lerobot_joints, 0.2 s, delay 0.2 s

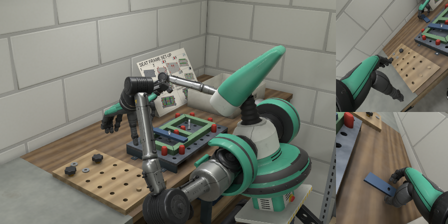R joints 108 27 -80 44 112 -71 -48, 725 -160 28, 0 3 -100, 47 88 3, 47, tips 15 16 124, 24 78 125, 6 78 125, -10 41 66, -21 39 60. L joints 134 92 -57 113 108 -108 15, 359 382 270, 0 0 -100, -97 24 0, 96, tips 15 12 123, 21 -106 124, 4 -106 125, -13 -107 122, -28 -104 102. Torso joints 121. Base. Camera -371 1156 804, 54 -74 -40, -81 -59 1
{"right_j1.pos": 108.2, "right_j2.pos": 27.1, "right_j3.pos": -80.3, "right_j4.pos": 43.8, "right_j5.pos": 111.6, "right_j6.pos": -71.0, "right_j7.pos": -48.1, "right_grip.pos": 49, "right_thumb_x.pos": 15.4, "right_thumb_y.pos": 15.6, "right_thumb_z.pos": 124.0, "right_index_x.pos": 23.6, "right_index_y.pos": 77.8, "right_index_z.pos": 125.2, "right_middle_x.pos": 6.1, "right_middle_y.pos": 77.7, "right_middle_z.pos": 124.9, "right_ring_x.pos": -9.8, "right_ring_y.pos": 40.7, "right_ring_z.pos": 65.5, "right_little_x.pos": -21.0, "right_little_y.pos": 39.2, "right_little_z.pos": 59.7, "left_j1.pos": 134.0, "left_j2.pos": 92.1, "left_j3.pos": -56.8, "left_j4.pos": 113.0, "left_j5.pos": 108.3, "left_j6.pos": -107.9, "left_j7.pos": 14.6, "left_grip.pos": 100, "left_thumb_x.pos": 15.1, "left_thumb_y.pos": 12.0, "left_thumb_z.pos": 123.1, "left_index_x.pos": 21.1, "left_index_y.pos": -105.7, "left_index_z.pos": 124.2, "left_middle_x.pos": 4.0, "left_middle_y.pos": -106.2, "left_middle_z.pos": 125.3, "left_ring_x.pos": -12.5, "left_ring_y.pos": -106.9, "left_ring_z.pos": 121.5, "left_little_x.pos": -28.1, "left_little_y.pos": -104.4, "left_little_z.pos": 102.2, "t1.pos": 121.1, "forward.pos": 0.0, "left.pos": 0.0, "turn_left.pos": 0.0}

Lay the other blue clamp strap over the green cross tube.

{"right_j1.pos": 107.2, "right_j2.pos": 28.8, "right_j3.pos": -80.9, "right_j4.pos": 46.7, "right_j5.pos": 112.0, "right_j6.pos": -68.1, "right_j7.pos": -47.3, "right_grip.pos": 49, "right_thumb_x.pos": 15.3, "right_thumb_y.pos": 15.8, "right_thumb_z.pos": 124.0, "right_index_x.pos": 23.6, "right_index_y.pos": 78.3, "right_index_z.pos": 125.3, "right_middle_x.pos": 6.1, "right_middle_y.pos": 77.9, "right_middle_z.pos": 124.8, "right_ring_x.pos": -9.8, "right_ring_y.pos": 40.6, "right_ring_z.pos": 65.5, "right_little_x.pos": -21.6, "right_little_y.pos": 39.3, "right_little_z.pos": 59.3, "left_j1.pos": 133.9, "left_j2.pos": 92.2, "left_j3.pos": -56.9, "left_j4.pos": 113.1, "left_j5.pos": 108.3, "left_j6.pos": -107.7, "left_j7.pos": 14.6, "left_grip.pos": 100, "left_thumb_x.pos": 15.1, "left_thumb_y.pos": 12.0, "left_thumb_z.pos": 123.1, "left_index_x.pos": 21.1, "left_index_y.pos": -105.7, "left_index_z.pos": 124.2, "left_middle_x.pos": 4.0, "left_middle_y.pos": -106.2, "left_middle_z.pos": 125.3, "left_ring_x.pos": -12.5, "left_ring_y.pos": -106.9, "left_ring_z.pos": 121.5, "left_little_x.pos": -28.1, "left_little_y.pos": -104.4, "left_little_z.pos": 102.2, "t1.pos": 121.4, "forward.pos": 0.0, "left.pos": 0.0, "turn_left.pos": 0.0}
